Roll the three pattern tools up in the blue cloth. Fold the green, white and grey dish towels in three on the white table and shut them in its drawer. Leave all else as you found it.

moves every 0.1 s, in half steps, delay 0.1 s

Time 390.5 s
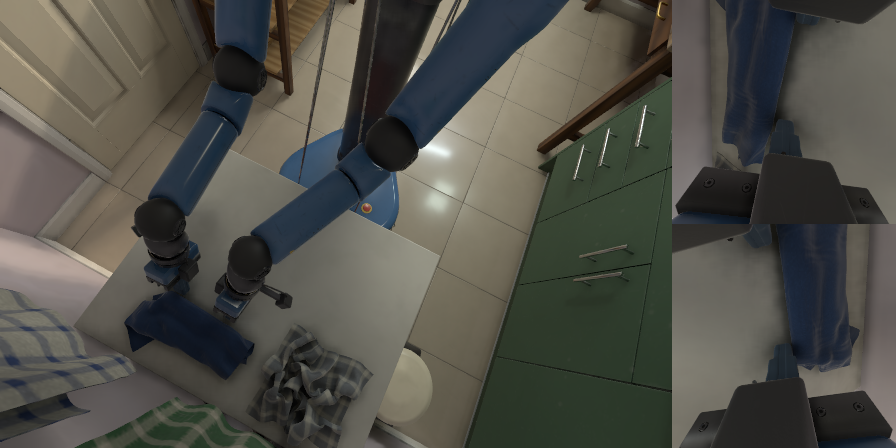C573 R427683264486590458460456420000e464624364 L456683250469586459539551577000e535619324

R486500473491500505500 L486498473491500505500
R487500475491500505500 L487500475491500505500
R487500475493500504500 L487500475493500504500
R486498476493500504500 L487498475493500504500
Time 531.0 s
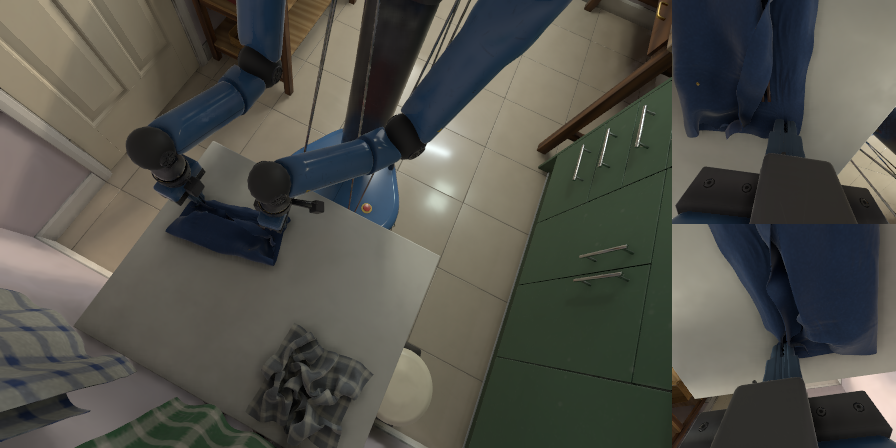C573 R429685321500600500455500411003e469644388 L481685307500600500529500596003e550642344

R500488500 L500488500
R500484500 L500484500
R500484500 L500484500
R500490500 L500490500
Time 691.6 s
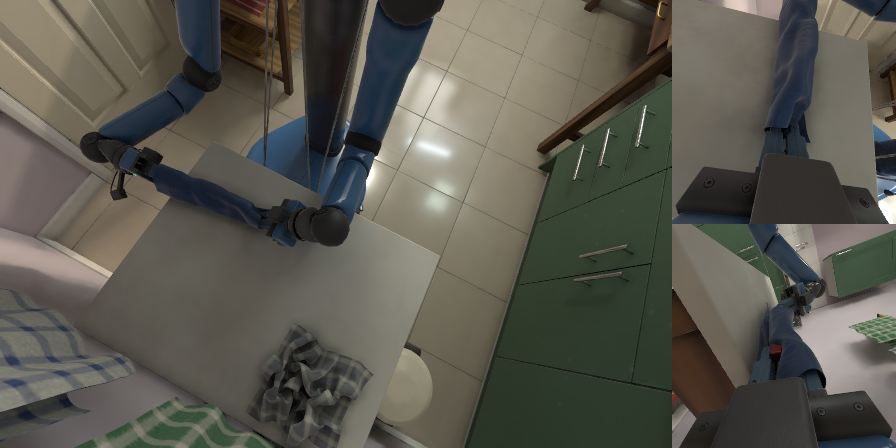C573 R423676326592499460493401488028e425673407 L469681307432568527539503592010e533675360

hold
L499498498
L496496497498502501500
L495492494497502504500
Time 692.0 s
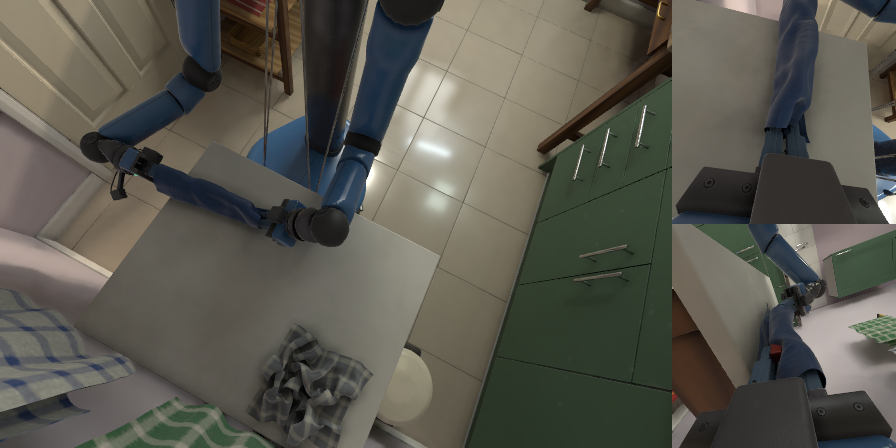C573 R423676326592499460493401488028e425673407 L468681307432568527539503592010e532675359

L494490492496502504500
R500498500 L495490494496502504500
R500498500501500502500 L496488496496502506500
R500500500500500504500 L498486496496502506500
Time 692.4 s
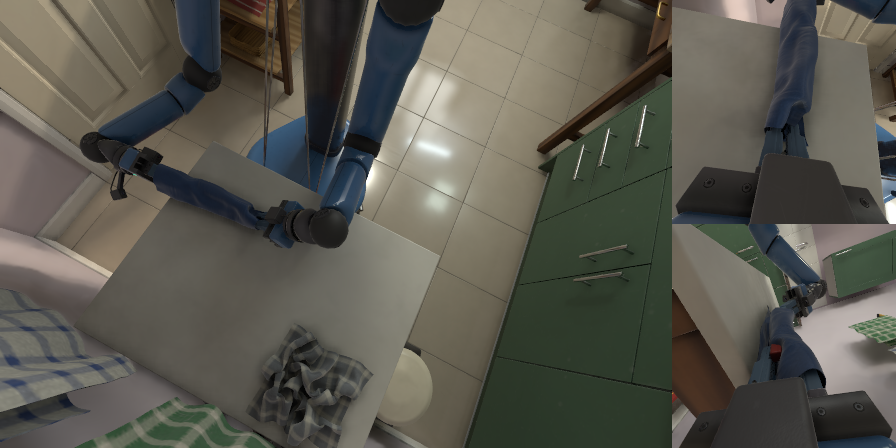C573 R423676326591499460493401488028e425673407 L467679305430566526541507591010e532675358

R500500500498500505500 L500486500498502505500
R500500500499500507500 L501486502498500505500
R501500502501498506500 L502488504498500505500
R501500502499498507500 L503490505498500505500
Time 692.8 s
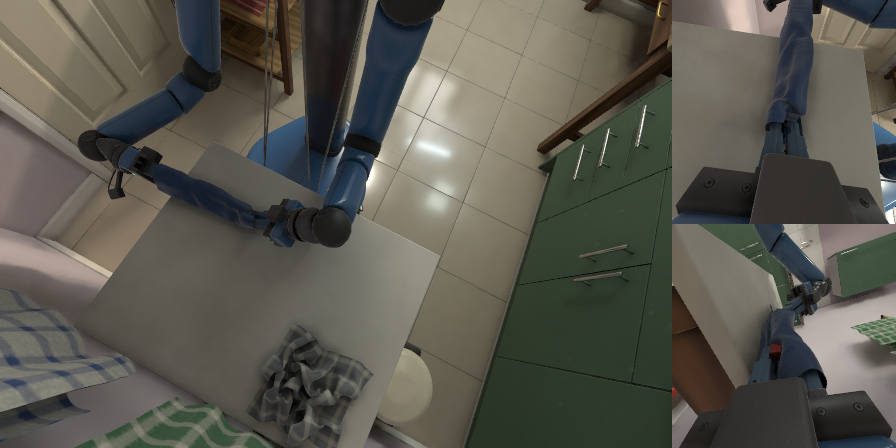C573 R423676326591502459497401488028e425673407 L467677305428564526541510591010e532675358

R501502502499500507500 L505492506
R501502502498500505500 L504492504499500503500
R498502501498500505500 L502494504
hold
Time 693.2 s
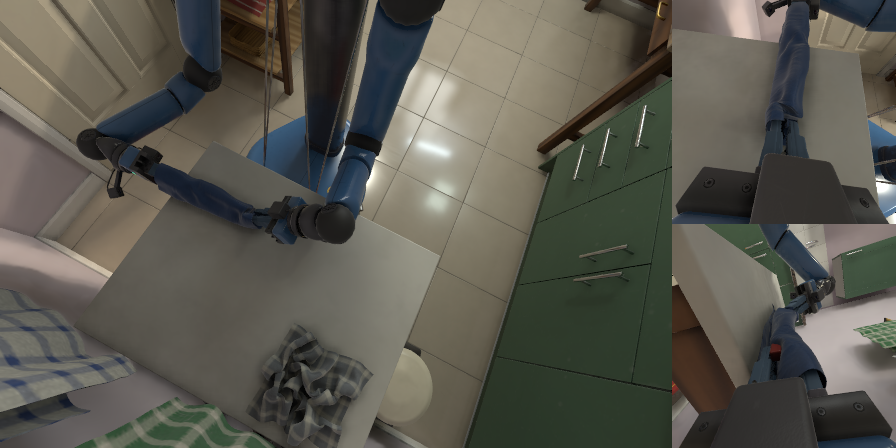C573 R423677327591505460501401490028e425673407 L467675307426562525541512591010e533675359

L501500502
hold
hold
R505498497 L505498497501502502500
R511498495501500502500 L511500495499502503500
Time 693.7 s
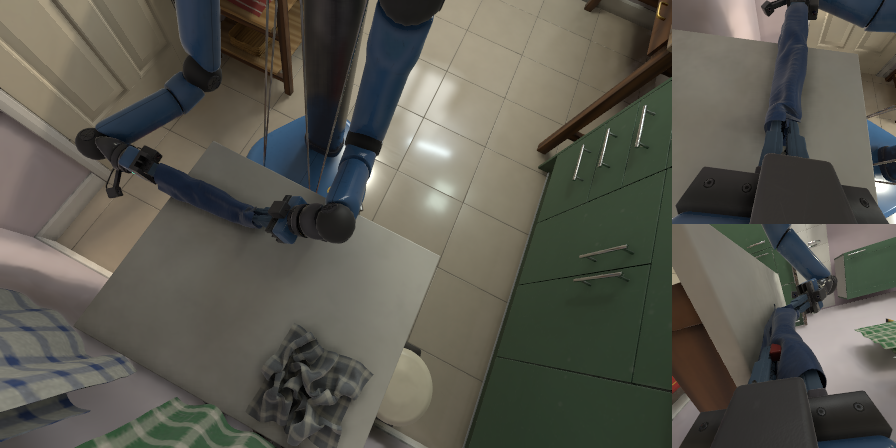C573 R423677326591506460502401490028e425673407 L468675307426562525541512591010e533675360

R515500495 L516500492499500503500
R519500493501500502500 L519500493499500503500
R521500492 L520500490497500504500
R520498490501500502500 L520500490497500504500
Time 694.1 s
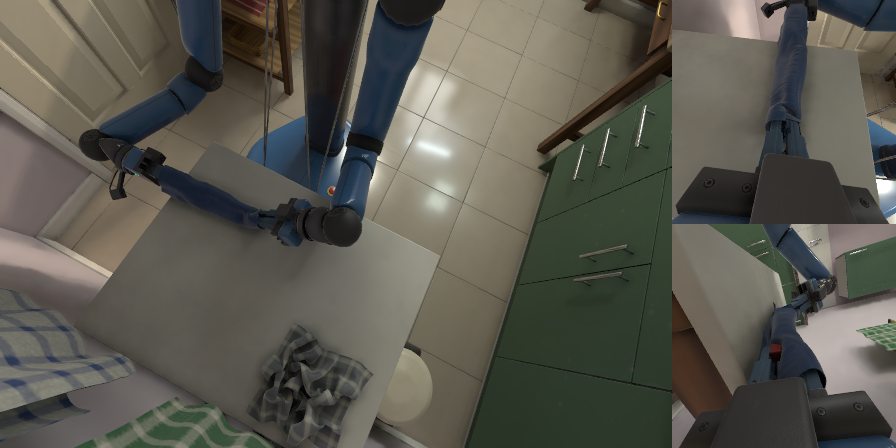C573 R426677325591507460502401490028e426674408 L471675305425561525541513590010e534675359

R520498490 L520500490497500504500
R521500492501500502500 L520500490497502504500
R516500492501500502500 L516500492499502503500
R511498495 L511500495
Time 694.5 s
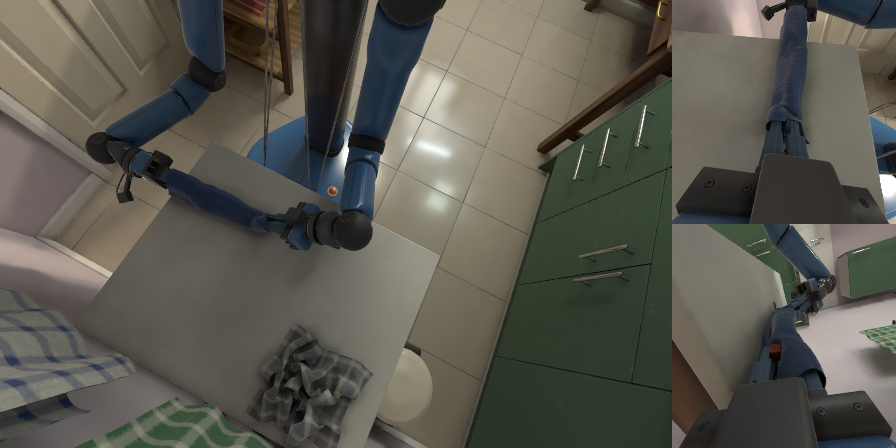C573 R430677323591507460503401489028e428674408 L475675303423559524541516590010e535675359

L505500497
R500500500
R500500500
hold
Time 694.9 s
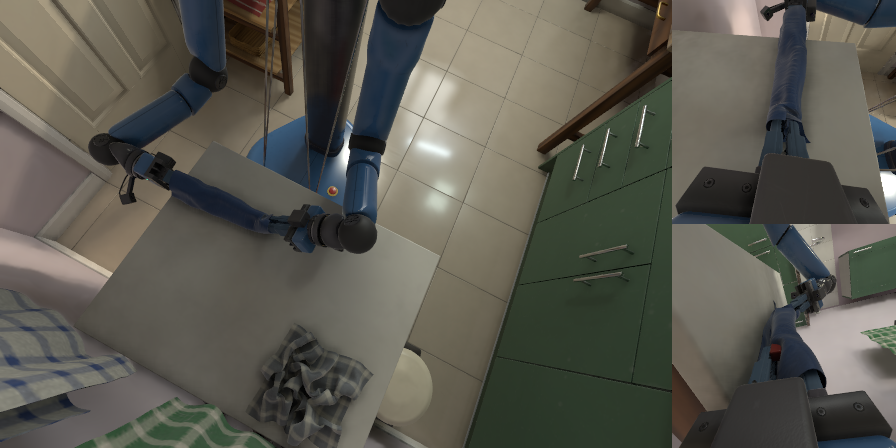C573 R432676322591508460504401489028e428674408 L476675302423559525541517590010e535675359

hold
R501500502496500504500
R499500503492498506500
R499500503496498504500
R500500500499500503500
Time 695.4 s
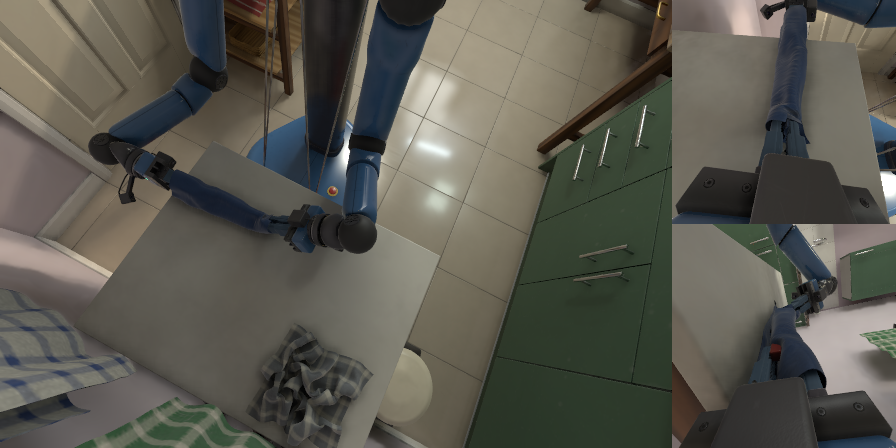C573 R432676322591508460506400492028e429674408 L476675302423559525541517590010e535675359

hold
hold
R498500501500500500510
R498500501500500500506
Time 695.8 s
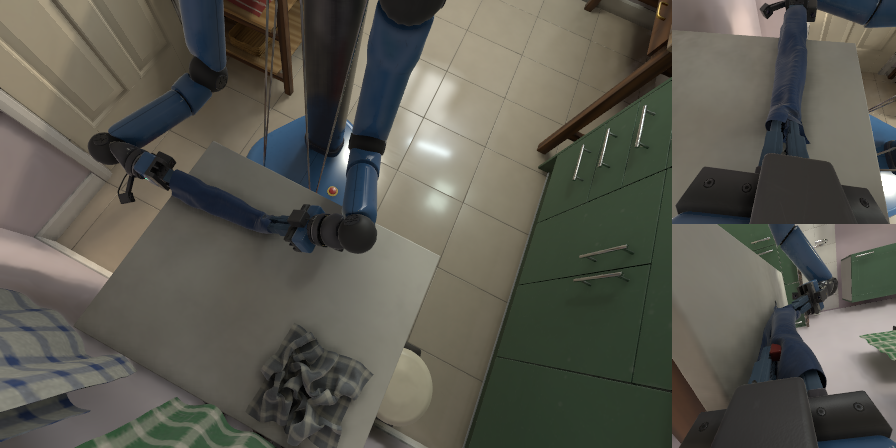C573 R432676322591509460507400493028e429674408 L476675302423559525541517590010e535675359

hold
hold
hold
hold
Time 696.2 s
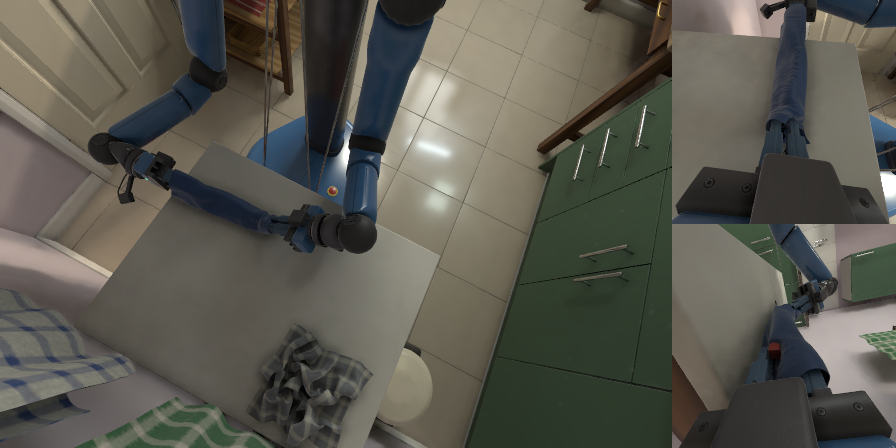C573 R432676322591509460506400493034e428674408 L476675302423559525541517590010e535675359

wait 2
R495500503
R487500506502502499500
R479500511
R473502513504502498500
